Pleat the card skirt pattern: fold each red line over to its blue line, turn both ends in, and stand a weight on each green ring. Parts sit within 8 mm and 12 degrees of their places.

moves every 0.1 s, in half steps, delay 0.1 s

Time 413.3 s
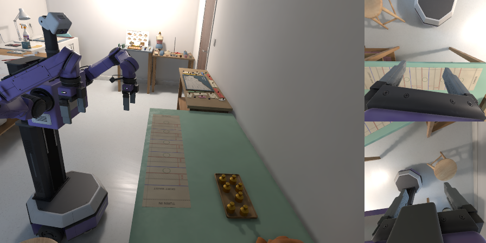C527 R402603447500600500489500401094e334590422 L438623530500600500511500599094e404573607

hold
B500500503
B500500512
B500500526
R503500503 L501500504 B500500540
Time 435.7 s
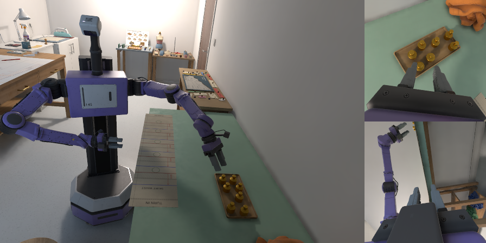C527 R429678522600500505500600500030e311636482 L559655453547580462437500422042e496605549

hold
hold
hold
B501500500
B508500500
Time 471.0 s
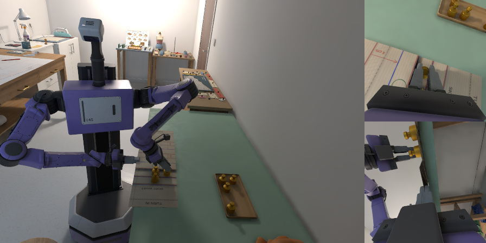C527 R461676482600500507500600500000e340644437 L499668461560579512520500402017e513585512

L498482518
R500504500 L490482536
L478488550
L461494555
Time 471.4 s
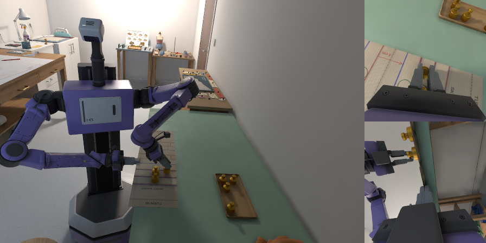C527 R461677482600500506500600500000e340645437 L498666464559580512520500402017e514584514

L446498550
L436500537
L434504523
L449508512
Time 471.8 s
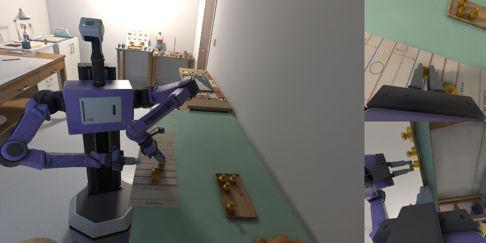C527 R461677482600500506500600500000e340645437 L490665472560579512520500402017e514583515

L467514503
L484514501
L494512500
hold
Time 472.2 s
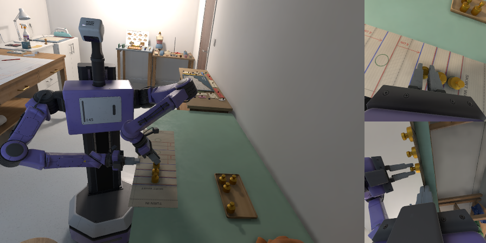C527 R461677482600500506500600500000e340645437 L485667473560579512520500402017e511584510

hold
hold
hold
hold
L500500500500500500500
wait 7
R500502500501500501530 L500500500500500500515
hold
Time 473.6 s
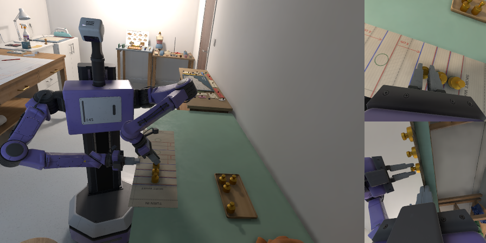C527 R461677482600500506500600500000e340645437 L485668473560579512520500402017e511584510

hold
hold
R497500500 L500498500
R492500500 L500490500
R483500499 L501476499
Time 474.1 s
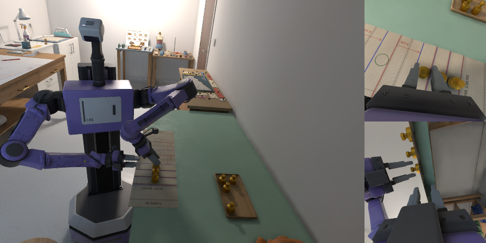C527 R461677482600500506500600500030e340645437 L485667473560579512520500402032e511584510

R470500497 L507454493
R460500499 L517436486500502500500
R457500501 L542436469500506500500
R464500506 L567448452500508500510
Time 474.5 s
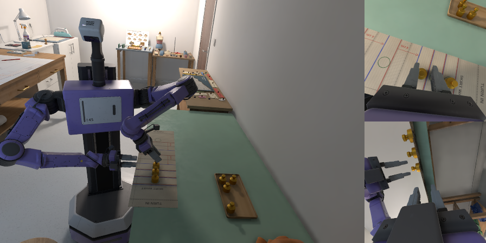C527 R456677481600501506499600500030e337644437 L486661471560579512519500402032e511581513

R477500516 L592470434500510500500
R489502521 L605484422500512500500
R498502521 L613494416500514500500
R501502516 L615498415500516500500
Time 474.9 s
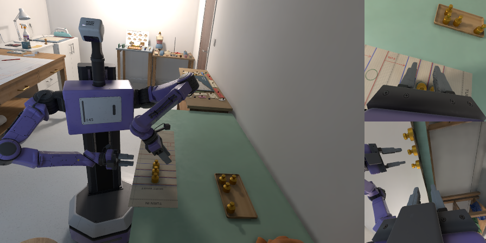C527 R453677484600500506500600500030e333644437 L500656461560580509514500401042e513579518

L618498415499516499500
L618500415499516499500
L619500414499514499500
L618500412499514499500
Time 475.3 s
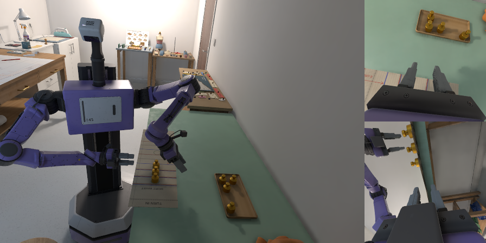C527 R453677485600500506500600500030e334645438 L518655448560580504506500400042e515581519

L618500412500514497500
L616500414499516499500
L616500414499516499500
L616500414499516499500
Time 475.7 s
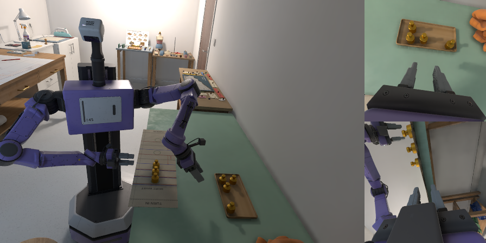C527 R453677485600500506500600500030e334645438 L536655435560580500499501400042e515586515

L616500414499516499500
L614500414499516499500
L611500416499514499500
L602500422499514499500
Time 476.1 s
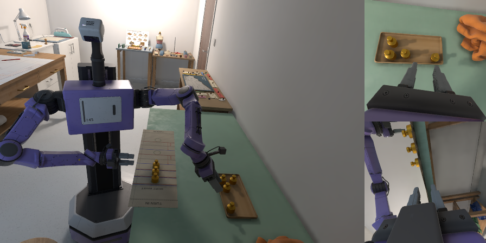C527 R453677485600500506500600500030e334645438 L554655422560580495491501400042e514592507

L582500438
L557502455499508499500
L531502474
hold
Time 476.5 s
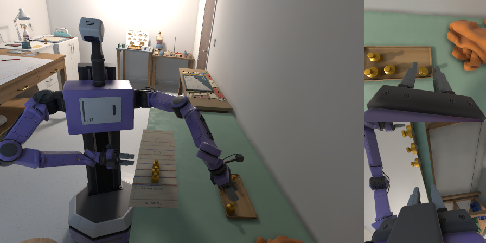C527 R453678485600500506500600500030e334645438 L567655413560580493486501401042e508602497

hold
hold
L501500499
hold
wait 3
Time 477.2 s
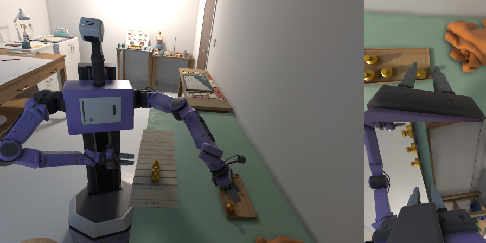C527 R453678485600500506500600500030e334645438 L568655411560579492486500401042e506604495

hold
R499500501
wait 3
L499506501
L499514501
L499528501
L500542503
L500552503
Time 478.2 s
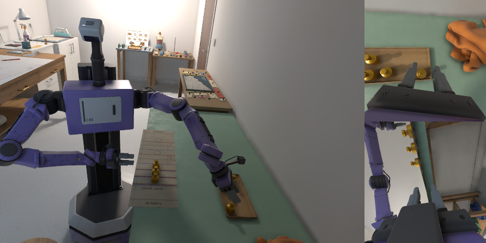C527 R453678485600500506500600500030e334645438 L568657412560579492486500401042e506604495

L498556504
L497548503
L497536503
L499520501
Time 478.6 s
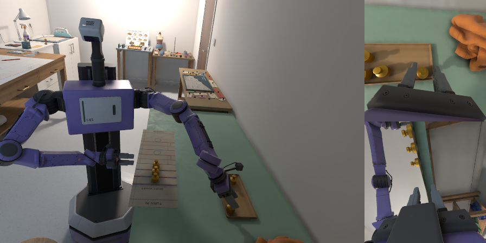C527 R453678485600500506500600500030e334645438 L567665412560579492486501401042e507608495

hold
hold
hold
L500500500499502501460
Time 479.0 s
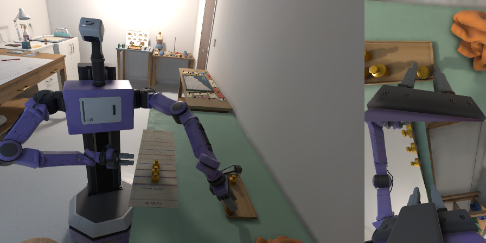C527 R453678485600500506500600500030e334645438 L567667412560579492486500401042e507609495

L500500500499502501460
L501500501500500500473
L500500500500500500500
L500494500
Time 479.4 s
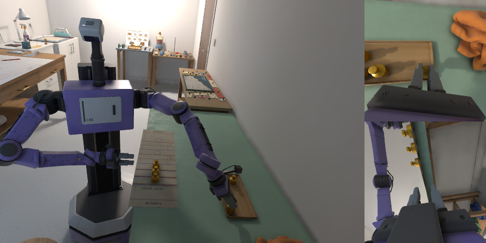C527 R453678485600500506500600500030e334645438 L567668412560580491485500401017e508609495

R500500500500502500500 L500484500
L497462503
R499498499 L491436505
R499498499 L477424513
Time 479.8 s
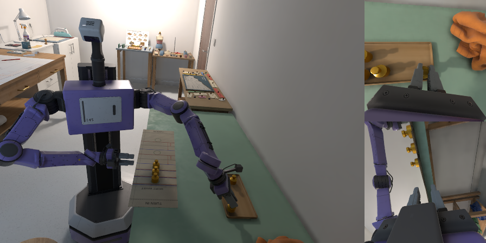C527 R453678485600501506499600500030e334645438 L567665412560580491485500401017e508608496

L451428526
L425446543
L402466556
L386482565
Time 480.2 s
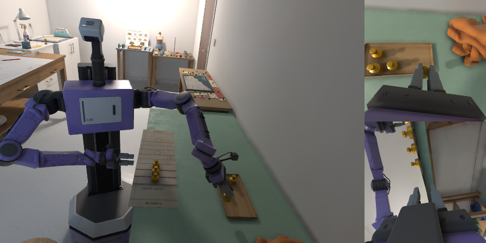C527 R453677485600500506500600500030e334645438 L560655416560579490485500401017e511598501

L377494570
L374498570
L373500572
L373498572
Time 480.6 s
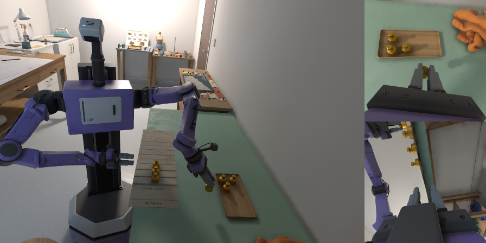C527 R453677485600500506500600500030e334645438 L541653426560579490485499401017e515589512

L373498572
L376500569
L380500568
L396500558
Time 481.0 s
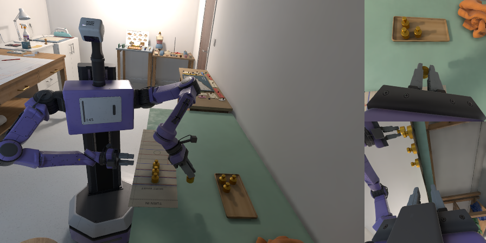C527 R453677485600500506500600500030e334645438 L522653437560579490485500401017e516584517

L419500545
L447498531
L471500516
hold
